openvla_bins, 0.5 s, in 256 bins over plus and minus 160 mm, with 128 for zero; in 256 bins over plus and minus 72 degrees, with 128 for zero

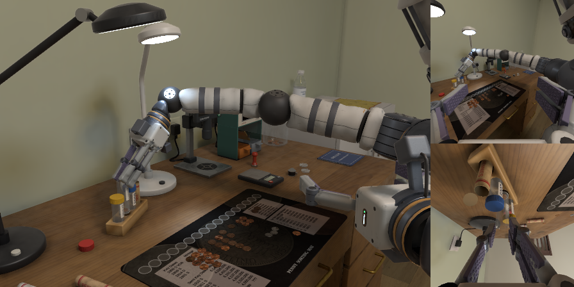R -220 78 937, -46 83 -32, 77 19 -61, 25. L 183 47 520, -11 -22 97, 99 -5 10, 120. Camera 474, 0 -96 -29

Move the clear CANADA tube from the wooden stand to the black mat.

128 122 126 128 128 128 41 128 128 128 128 128 128 255
